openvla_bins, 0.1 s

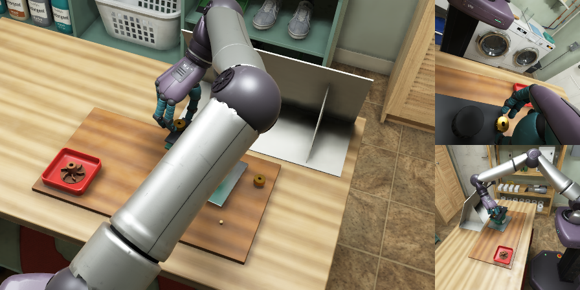R -80 -53 1138, -7 66 75, -77 44 -46, 32, tips 15 23 124, 24 70 125, 6 70 125, -10 41 66, -21 39 59. Base. Camera 1836, 6 -68 -73

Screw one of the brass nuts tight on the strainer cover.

127 129 129 129 98 95 87 128 128 128 128 128 128 128 128 128 128 128 128 128 128 128 128 128 128
